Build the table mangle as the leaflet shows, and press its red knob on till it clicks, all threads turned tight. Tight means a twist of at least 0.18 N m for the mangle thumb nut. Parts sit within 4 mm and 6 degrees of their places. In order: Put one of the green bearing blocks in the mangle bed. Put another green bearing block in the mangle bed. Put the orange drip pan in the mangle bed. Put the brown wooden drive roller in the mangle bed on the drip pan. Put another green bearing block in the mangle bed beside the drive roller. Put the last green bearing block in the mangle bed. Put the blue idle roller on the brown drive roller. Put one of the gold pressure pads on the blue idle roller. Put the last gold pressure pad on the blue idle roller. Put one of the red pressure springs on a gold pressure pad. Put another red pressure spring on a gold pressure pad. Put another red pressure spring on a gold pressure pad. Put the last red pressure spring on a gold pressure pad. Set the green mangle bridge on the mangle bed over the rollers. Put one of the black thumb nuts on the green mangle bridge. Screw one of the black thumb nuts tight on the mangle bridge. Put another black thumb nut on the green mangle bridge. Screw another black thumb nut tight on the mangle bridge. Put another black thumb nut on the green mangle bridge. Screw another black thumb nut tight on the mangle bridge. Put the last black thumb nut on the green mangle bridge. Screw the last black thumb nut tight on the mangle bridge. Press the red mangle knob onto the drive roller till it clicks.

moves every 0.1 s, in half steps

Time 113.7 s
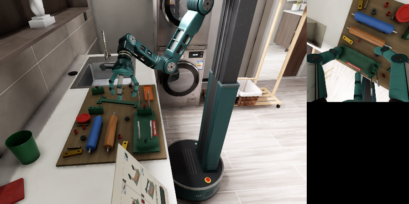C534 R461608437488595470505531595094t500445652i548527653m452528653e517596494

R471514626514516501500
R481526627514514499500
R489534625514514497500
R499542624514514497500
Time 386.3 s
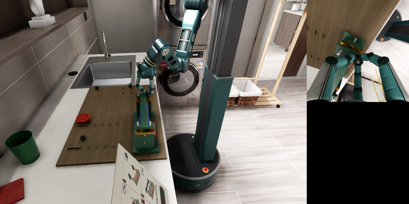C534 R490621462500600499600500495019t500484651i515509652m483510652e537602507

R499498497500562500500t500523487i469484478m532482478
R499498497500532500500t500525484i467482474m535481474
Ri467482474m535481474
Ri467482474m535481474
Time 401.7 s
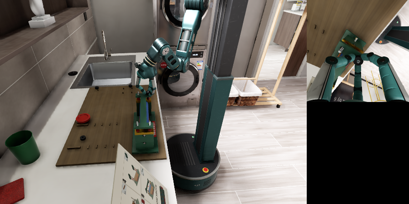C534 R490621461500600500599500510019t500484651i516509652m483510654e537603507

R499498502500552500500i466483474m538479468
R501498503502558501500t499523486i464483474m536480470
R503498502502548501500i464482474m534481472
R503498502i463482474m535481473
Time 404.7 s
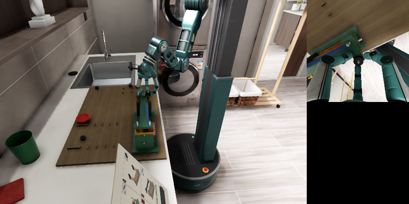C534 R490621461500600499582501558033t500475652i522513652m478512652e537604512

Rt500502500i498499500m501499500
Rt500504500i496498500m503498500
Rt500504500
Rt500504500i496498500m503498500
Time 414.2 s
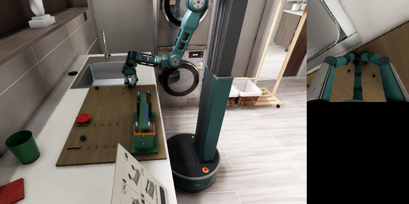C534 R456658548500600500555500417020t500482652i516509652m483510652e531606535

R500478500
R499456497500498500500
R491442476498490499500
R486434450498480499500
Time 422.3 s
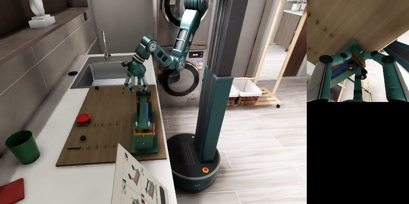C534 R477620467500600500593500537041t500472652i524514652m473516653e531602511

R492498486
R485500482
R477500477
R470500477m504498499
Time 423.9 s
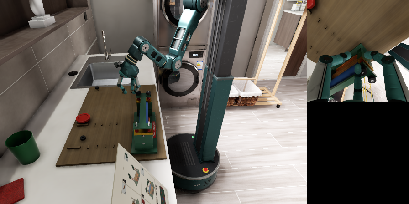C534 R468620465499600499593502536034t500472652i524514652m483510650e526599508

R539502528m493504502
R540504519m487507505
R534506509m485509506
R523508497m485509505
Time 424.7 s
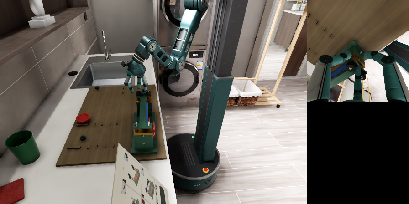C534 R476620468500600500593500537042t500472652i524514652m473516653e531602512

hold
R501500498m502499499
R501502494
R501500491
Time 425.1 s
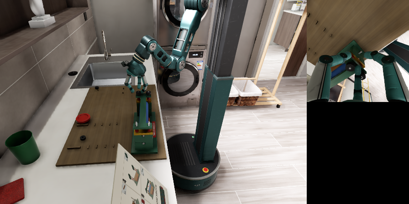C534 R477621468500600500593500537039t500472652i524514652m476514652e531602511

R497500489
R492498486
R485498482
R479500476
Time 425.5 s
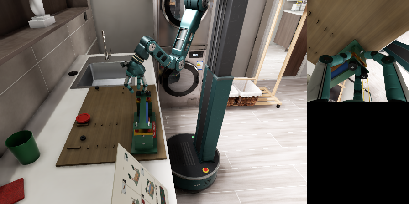C534 R476620466500600500593500538043t500472652i524514652m471517653e530601510

R471500475
R465500477m506496499
R464502485m510494498
R468500495m512493497
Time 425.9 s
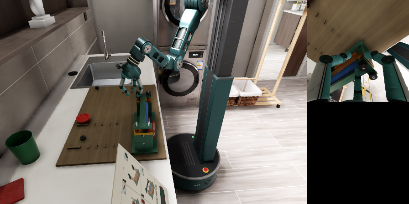C534 R470621461500600500593500538043t500472652i524514652m471517654e527599507

R476500504m511494497
R486498508m507496498
R494500506m499500500
R499500506m497502501
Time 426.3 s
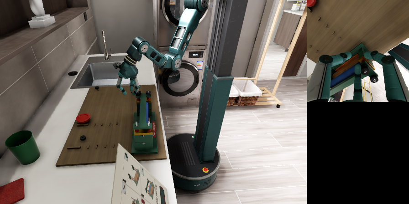C534 R467620462500600500593500537037t500472652i524514652m479512651e525598506

R504502509m496502501
R508500514
R516500519
R525500524m497502501
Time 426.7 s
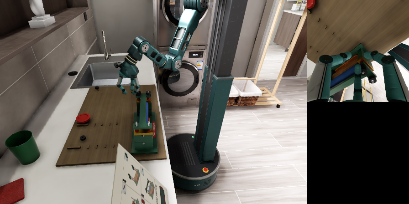C534 R468620464499600499593501537035t500472652i524514652m481511650e526599508

R534502525
R538504523m490506503
R536504515m487508505
R529506506m485509505
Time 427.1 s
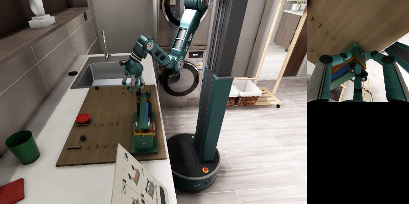C534 R474620469499600499593501537036t500472652i524514652m480511651e529601511

R522506499m486508505
R515506495m488507503
R507502492m499501500
R502498492m505497499
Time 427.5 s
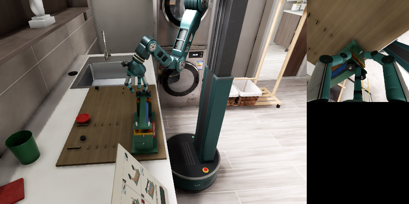C534 R477621468500600500593500537044t500472652i524514652m470517654e531602511

R497498489m506496498
R492500486m505497499
R485500482
R477500479
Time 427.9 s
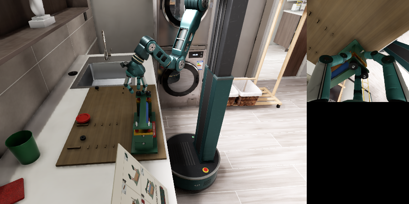C534 R476620465500600500593500538043t500472652i524514652m471517654e530601509

R471500478m504497499
R466500482m508495498
R465502488m511494497
R468500495m512493496
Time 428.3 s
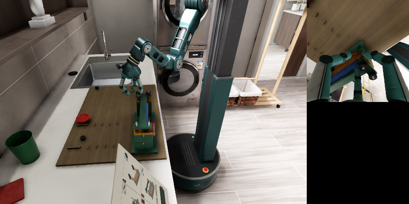C534 R470621461500600500593500538043t500472652i524514652m471517654e527599507

R477500503m513493496
R484498507m510494497
R493498508m500500501
R499500506m496502502
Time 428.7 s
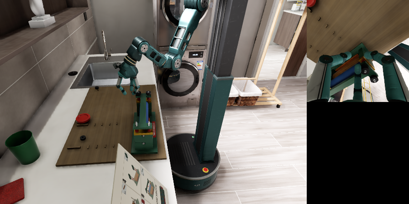C534 R467620462500600500593500537036t500472652i524514652m480512651e524598506

R504502509m495503501
R508500514
R515500518m498501500
R523500523m497502501
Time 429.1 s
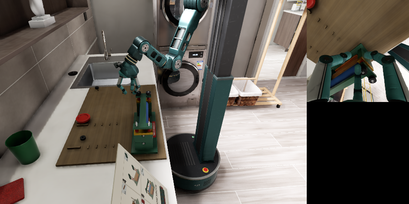C534 R468620464499600499593501537035t500472652i524514652m481511650e526599508

R531502526m495503502
R538504523m491505503
R536504515m488507505
R531506507m486508505
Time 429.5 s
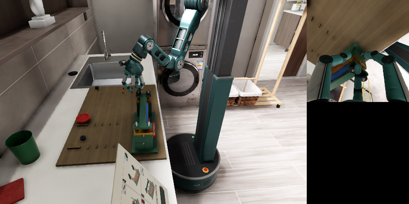C534 R474620469499600499593501537036t500472652i524514652m480511651e529601511

R522506499m487508505
R516506493m489506503
R515500483m499500500
R516500474m504498498
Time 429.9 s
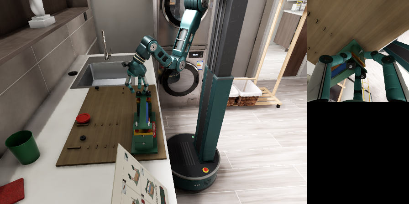C534 R478620466500600500593500537043t500472652i524514652m471517654e532602511

R510500464m505497498
R499502462500498500500m504498499
R495502474500486500500
R495502490500474500500
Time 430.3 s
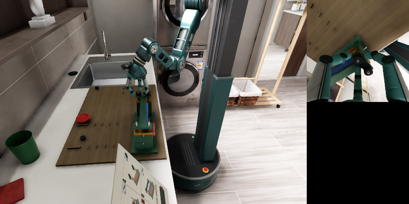C534 R478621460500600500590500544039t500472652i524514652m476514652e531601508

R497500501500478500500
hold
hold
R503500499
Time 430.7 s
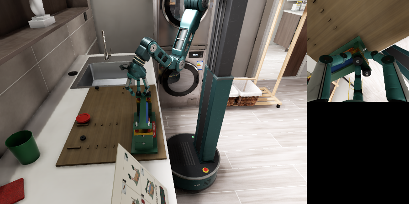C534 R478621461500600500587500550039t500472652i524514652m476514652e530601508

Rt500502500i498499500m502499500
Rt500504500i496497500m504498500
Rt500504500
Rt500504500i496497500m504498500
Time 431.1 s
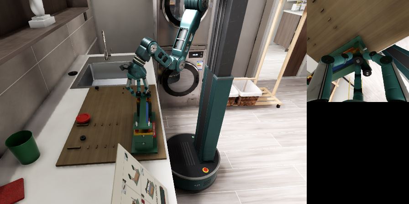C534 R478621460500600500587500550031t500476652i521512653m479512652e531601508

Rt500504500i496497500m504498500
Rt500504500i496497500m504498500
Rt500504500i495497500m504498500
Rt500504500i495497500m502499500
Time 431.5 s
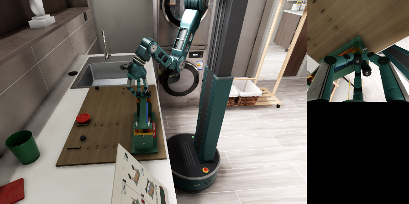C534 R478621460500600500587500550023t500480653i517510653m482510653e531601508

Rt500504498i493496497m506496497
Rt500514493i481489488m519489489
Rt500518490i476486483m524486484
Ri478487485m522487486
Ri478487485m522487486
Rt500518491i477487485
Rt500518490i477486484m523486485
Rt500521488i474485481m526485482
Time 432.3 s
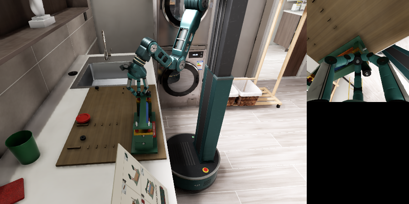C534 R478621460500600500587500550019t500482652i515509652m484509652e531601508

R499498497498504499500t500523486i471483478m529483479
R499498497498528499500t500524486i470483477m529483478
R498498499500554500500
R499498497500566500500
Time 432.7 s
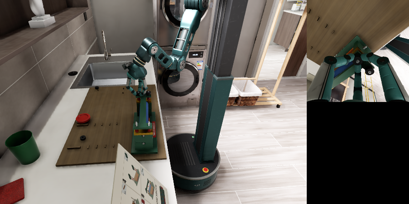C534 R478621460500600499596500526019t500482651i515509652m485509651e531601507

R499498497500570500500
R498498499500570500500
R498498499500570500500
R498498499500570500500
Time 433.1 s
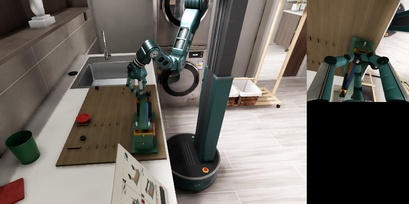C534 R478621460500600499597500476019t500482651i515509652m485509651e530598502

R498498499502566501500
R498498499502542501500
R498498499500518500500
hold
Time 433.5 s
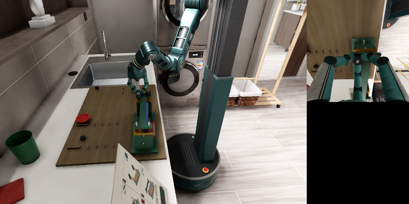C534 R478621460500600499588500453019t500482651i515509652m485509651e528596498

hold
Rt500519490i477486484m522486485
Rt500507497i491495496m508495496
Rt500499500i501500500m499500500
Rt500499500
Rt500499500i501500500m499501500
Rt500498499i501501499m499501499
Rt500497499i501501499m498501499
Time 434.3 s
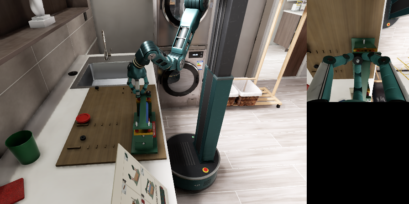C534 R478621460500600499588500453025t500479652i518510653m482510652e528595498

Rt500498500
R500500500500494500500t500500501
R502500501500462500500t500501500
R501500503500428500500t500501500
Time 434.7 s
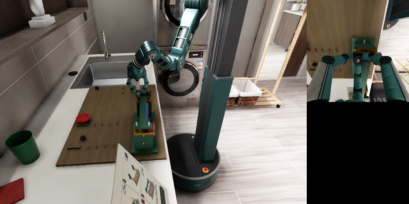C534 R478621460500600499593500463028t500477652i519511652m481511651e529596499

R501500503500412500500
R499500502500408500500
R500500500499408502500i501501500
R499500502499416502500t500499500i502501500m499500501
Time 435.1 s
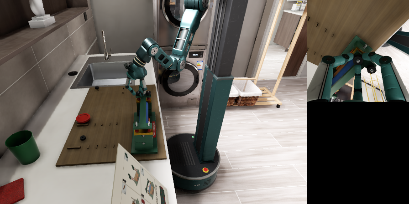C534 R478621460500600500596500528027t500478652i519511652m481511651e531600506

R500500500499446502500m499501501
R500500500500480500500t500498501i502501501
Rm499501501
R500500500
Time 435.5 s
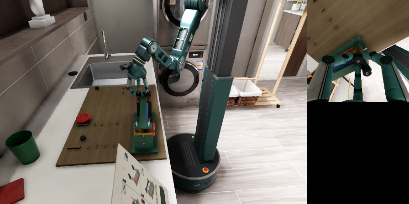C534 R478621460500600499587501550032t500476652i521512653m479512652e531601508

Rt500499500
hold
Rt500505500i495497500m505497500
Rt500505500
Rt500505500i495497500m505497500
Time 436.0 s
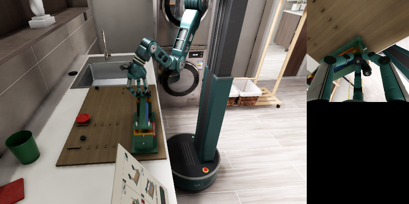C534 R478621460500600499587500550024t500480652i518510653m483510653e531601508

Rt500505500i499499500m505497500
Rt500504498i493496497m506497497
Rt500513493i481489489m517490489
Rt500519490i474485484m524486484
Rt500518491i476486485m523487485
hold
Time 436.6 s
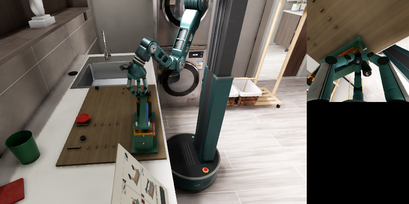C534 R478621460500600500587500550019t500482652i516509652m484509652e531601508

hold
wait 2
R500498500500518500500
R500498500500550500500
R500498500500572500500
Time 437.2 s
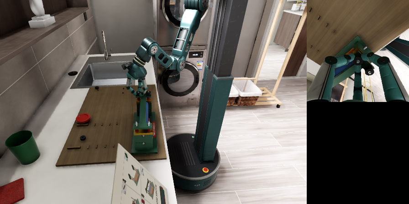C534 R478621460500600499596500528019t500482652i516509652m484509652e531601507

R501498498500580500500
R501498498500562500500t500518490i475486484m524486484
R500498500500530500500
R500498500500508500500t500521489i473484481m527485481
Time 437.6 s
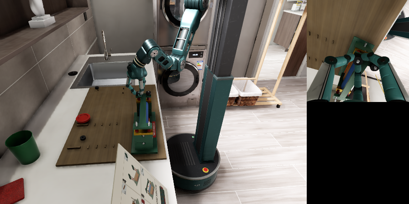C534 R478621460500600499600500493019t500482652i516509652m484509652e530599503

Rt500523487i470483478m530483478
Rt500524486i469482476m531482476
R501498498500512500500i469482477
R501498498500536500500
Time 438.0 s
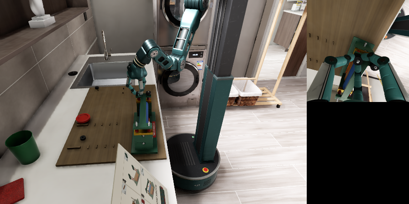C534 R478621460500600499599500486019t500482651i516509652m485509652e530599502

R501498498500552500500
R501498498500556500500
R500498500500544500500
R500498500500524500500
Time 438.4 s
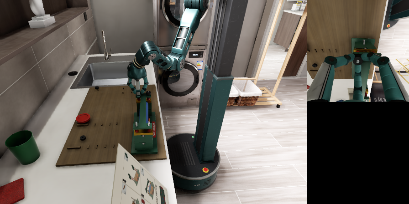C534 R478621460500600499589500454019t500482651i516509652m485509652e529596499

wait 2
Rt500518490i476486484m524486484
Rt500506497i491495496m509495496
Rt500499500i501500500m499500500
Rt500499500
Rt500499500i501501500m499501500
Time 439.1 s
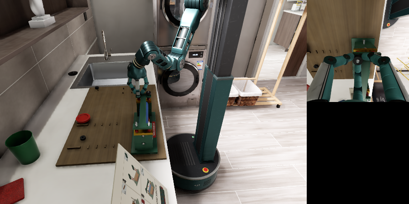C534 R478621460500600499588500453024t500480652i518510653m483510653e528596498

Rt500498499i501501499m499501499
Rt500497499i502501499m498501499
Rt500498500
R500500500500494500500i502501500m498501500
R500500500500462500500t500499501m498501501
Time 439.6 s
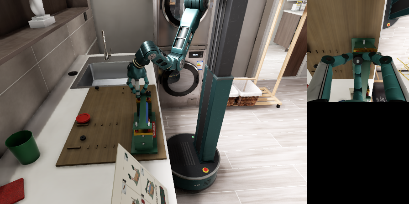C534 R478621460500600499589500454029t500477652i520511652m481511652e528596498

R500500500500428500500t500499501m498501501
R501500503500412500500i501501501
R501500503500410500500t500499500
R499500502499408502500
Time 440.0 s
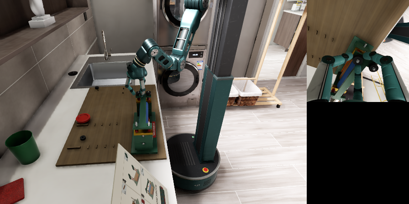C534 R478621460500600500599500511032t500476652i521512653m479512652e531599504

R499500502499414502500
R500500500499446502500
R500500500
R500500500500498500500
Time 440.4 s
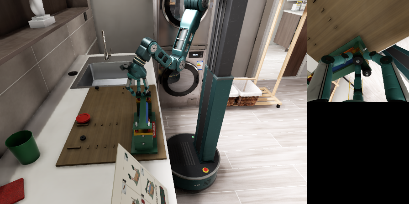C534 R478621460499600499587501550032t500475652i522512653m479512652e531601509

hold
Rt500502500i497498500m502499500
Rt500504500i495497500m504497500
Rt500504500i495497500
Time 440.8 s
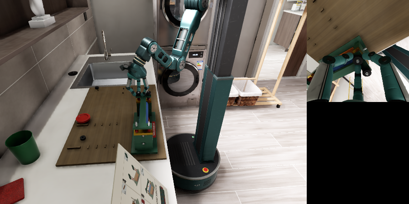C534 R478621460499600499587501550026t500478652i518511653m482511653e531601508

Rt500504500i495497500m505497500
Rt500502500i495497500m505497500
Rt500504498i493496496m506496497
Rt500515493i481489488m518490489
